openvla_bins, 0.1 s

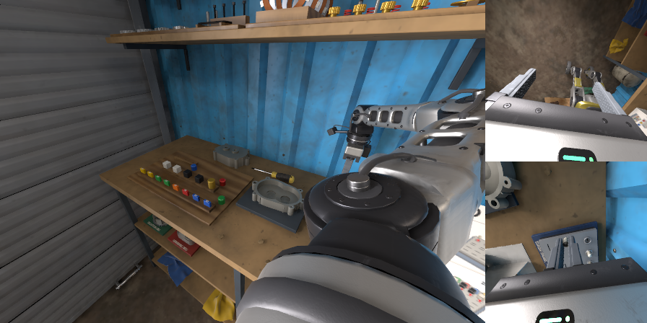R 377 36 657, 0 85 53, 54 -45 71, 11. L -413 228 -77, 0 85 53, 53 -45 72, 110. Base. Head -58 32. Camera 507, 0 -85 -53

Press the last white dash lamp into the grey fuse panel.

128 128 128 128 128 128 0 128 128 128 128 128 128 255 125 128 128 128 128
